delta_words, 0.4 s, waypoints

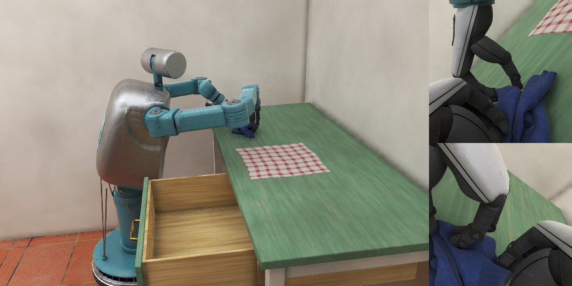R 160 617 1734, 0 100 0, 34 0 94, 17, tips 15 28 124, 21 59 126, 4 62 126. L 83 619 1770, 18 98 -1, -98 18 6, 16, tips 15 -31 124, 21 -62 125, 4 -62 125. Base. Camera 1451, -2 37 93, 100 4 0

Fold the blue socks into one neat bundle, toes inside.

R right 1 close 17t500508500i500488499m500491500 L down 1 tipaway 0 open 1t500500500i501499500m500500500 B500500500
